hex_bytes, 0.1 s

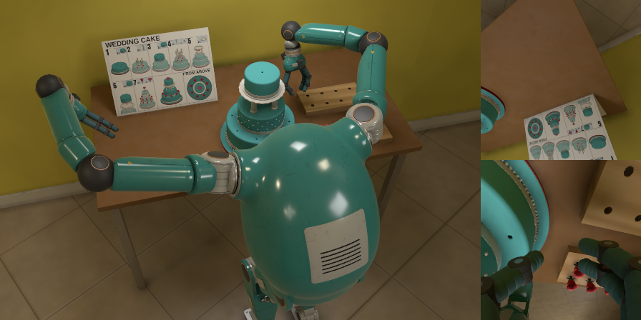R 212 1235 1419, 15 96 -24, 86 -1 51, 34, tips 0 -26 145, 12 25 147, -12 25 147. L -486 1078 1072, 13 94 32, -93 0 37, 126, tips 0 102 126, 12 -101 129, -12 -102 128. Base. Camera 2104, 0 76 65, 100 0 0

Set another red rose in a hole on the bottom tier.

6F681D8CE7B38146CEB9F800800800800800800800800800800800800800800800000800800800800800800800800800800800800
